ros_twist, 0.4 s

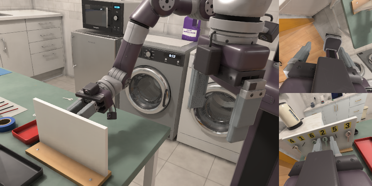R 659 -27 107, 75 62 -22, 61 -78 -10, 30. L 443 240 241, 0 0 -100, 0 -100 0, 94. Base. Camera 676 482 418, -34 -84 -42, -94 35 6

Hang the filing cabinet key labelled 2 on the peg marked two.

right_twist: {linear: {x: -0.061, y: -0.048, z: 0.022}, angular: {x: 0.00, y: 0.00, z: 0.00}}
right_gripper: {position: 0.030}
left_twist: {linear: {x: 0.000, y: 0.000, z: 0.000}, angular: {x: 0.00, y: 0.00, z: 0.00}}
left_gripper: {position: 0.094}
cmd_vel: {linear: {x: 0.000, y: 0.000}, angular: {z: 0.000}}
